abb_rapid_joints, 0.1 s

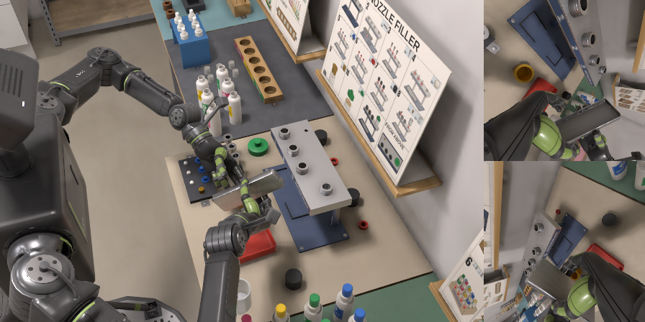R joints 68 49 -79 121 -126 38 -14, 473 -5 215, 22 97 -5, 49 -15 -86, 51, tips 15 11 124, 24 77 125, 6 77 125, -10 43 56, -22 42 51. L joints 57 61 -76 118 99 -23 114, 439 55 197, 4 -99 12, -50 8 86, 72, tips 15 -3 124, 23 -90 126, 6 -90 125, -10 -40 66, -21 -39 59. Torso joints 385. Base. Camera 287 -735 1151, 15 66 -74, 96 -27 -5
T_ROB_R: MoveAbsJ [67.8,49.1,-79.3,120.9,-125.8,38.1,-13.8], vmax, fine, tool0;
T_ROB_R: g_MoveTo 50.6;
T_ROB_R: Set_thumb [14.8,11.1,124.3];
T_ROB_R: Set_index [24.0,76.7,125.2];
T_ROB_R: Set_middle [6.3,76.7,125.4];
T_ROB_R: Set_ring [-10.1,43.2,55.5];
T_ROB_R: Set_little [-22.1,41.6,50.6];
T_ROB_L: MoveAbsJ [57.5,60.5,-76.0,117.8,99.2,-22.8,113.9], vmax, fine, tool0;
T_ROB_L: g_MoveTo 71.8;
T_ROB_L: Set_thumb [14.8,-3.1,124.4];
T_ROB_L: Set_index [23.4,-90.0,125.7];
T_ROB_L: Set_middle [6.0,-89.8,125.0];
T_ROB_L: Set_ring [-9.8,-40.1,66.2];
T_ROB_L: Set_little [-21.4,-38.9,59.4];
Set_torso [385.0];
Set_base [0.0,0.0,0.0];

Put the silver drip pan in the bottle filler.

T_ROB_R: MoveAbsJ [67.8,49.1,-79.3,120.9,-125.7,38.1,-13.8], vmax, fine, tool0;
T_ROB_R: g_MoveTo 36.0;
T_ROB_R: Set_thumb [15.9,32.9,121.3];
T_ROB_R: Set_index [22.8,65.2,123.5];
T_ROB_R: Set_middle [6.0,66.6,123.0];
T_ROB_R: Set_ring [-10.2,43.5,55.4];
T_ROB_R: Set_little [-21.7,41.5,50.5];
T_ROB_L: MoveAbsJ [58.8,58.1,-77.2,117.0,95.6,-23.7,116.7], vmax, fine, tool0;
T_ROB_L: Set_thumb [14.9,-3.7,124.4];
T_ROB_L: Set_middle [6.0,-89.7,124.9];
T_ROB_L: Set_ring [-9.9,-40.2,65.5];
T_ROB_L: Set_little [-20.9,-38.9,59.3];
Set_base [0.0,0.1,0.0];
